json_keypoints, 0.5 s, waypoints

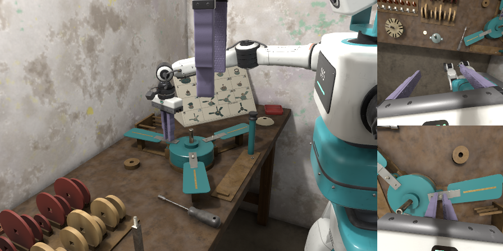R 620 -302 90, 0 0 -100, 84 -54 0, 16. L 362 252 493, 0 0 -100, 0 -100 0, 128. Base. Camera 289 736 626, 21 -89 -41, -97 -22 -3
{"right": {"points": [620.0, -301.6, 210.0, 604.7, -291.8, 90.0, 634.9, -311.2, 89.9]}, "left": {"points": [362.5, 251.5, 612.9, 362.4, 177.6, 492.9, 362.5, 325.6, 492.9]}, "base": [0.0, 0.0, 0.000]}

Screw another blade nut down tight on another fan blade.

{"right": {"points": [619.9, -301.4, 210.6, 604.9, -311.8, 90.6, 634.4, -291.4, 90.5]}, "base": [-0.7, -0.2, 0.000]}
